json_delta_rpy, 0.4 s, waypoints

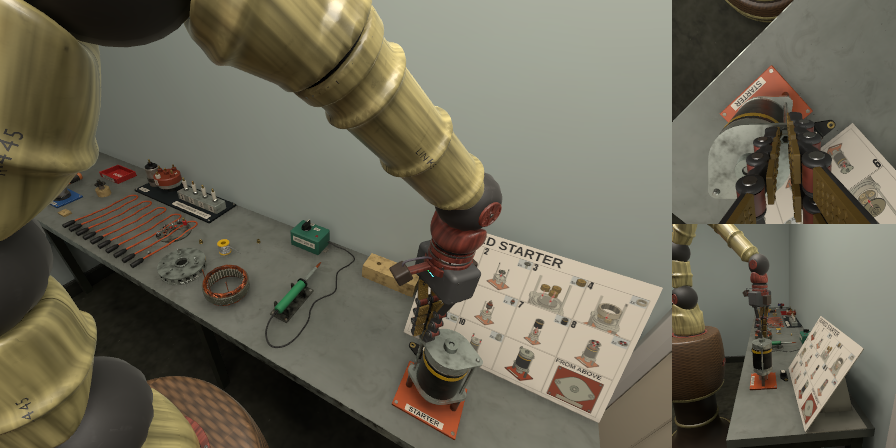R 439 -261 210, -1 0 -100, 62 79 -1, 6. Base. Camera 40 -297 710, 69 41 -60, 52 -85 2

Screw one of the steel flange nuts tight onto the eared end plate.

{"arm": {"position": {"x": 0.8, "y": 3.2, "z": 0.3}, "rotation": {"roll": 0.4, "pitch": -0.2, "yaw": -52.5}, "grip": 0.00}, "base": {"forward": -0.1, "left": 0.2, "turn_left": 0.0}}
